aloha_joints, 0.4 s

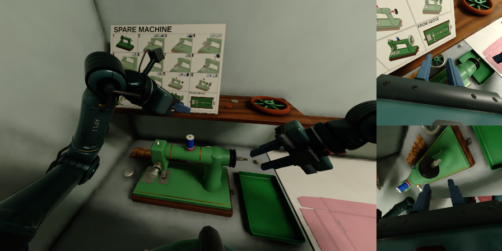R joints 47 57 -26 130 97 -85 -94, 373 -153 1071, 18 60 -78, -35 -70 -62, 37. L joints 58 26 -25 128 -123 98 18, 459 79 1172, 63 -53 -57, -69 -72 -10, 30. Torso joints 402. Base. Head 8 35. Camera 116 12 1347, 81 12 -57, 14 -99 0
[1.017, 0.456, -0.435, 2.232, -2.147, 1.719, 0.313, 0.28, 0.819, 1.003, -0.461, 2.268, 1.687, -1.479, -1.637, 0.33, 0.402, 0.000, 0.000, 0.000, 0.141, 0.610]

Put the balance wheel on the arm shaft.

[1.017, 0.457, -0.436, 2.232, -2.147, 1.719, 0.313, 0.28, 0.804, 0.990, -0.561, 2.314, 1.309, -1.417, -1.619, 0.33, 0.402, 0.000, 0.000, 0.000, 0.143, 0.610]
